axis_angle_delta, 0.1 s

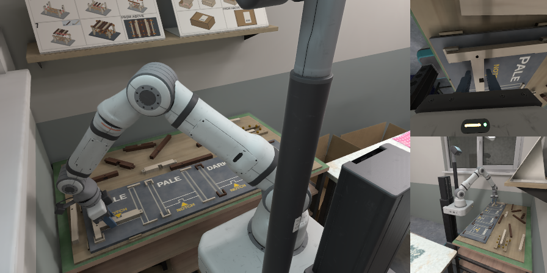R 418 383 45, 7 -31 -95, 100 -4 9, 35. Base. Camera -311 446 751, 74 -43 -51, -51 -86 -1

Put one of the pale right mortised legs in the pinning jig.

position: 0.1 -0.2 1.3
base: 0.0 0.0 0.0
